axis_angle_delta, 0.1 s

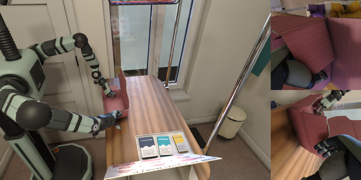R 528 -200 966, 55 10 -83, 0 99 12, 70, tips 12 -2 105, 17 81 105, 4 81 106, -10 81 102. L 526 157 890, 72 18 -67, 7 94 33, 0, tips 14 -32 104, 18 -43 105, 4 -41 103, -10 -37 101. Base. Camera 491 -814 1661, 17 78 -60, 98 -20 1

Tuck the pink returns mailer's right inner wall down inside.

right position: 0.1 2.5 1.3; rotation: -0.36 0.20 0.91 2.7; thumb: 0.0 0.0 0.0; index: 0.0 -0.1 0.0; middle: -0.1 0.0 -0.1; ring: 0.0 0.0 0.0
left position: -0.1 -0.4 -1.1; rotation: -0.12 -0.85 0.51 1.1; thumb: 0.2 -3.0 -1.5; index: -0.2 1.8 -0.9; middle: 0.0 0.3 -0.2; ring: 0.0 -0.1 0.0
base: 0.0 0.0 0.0
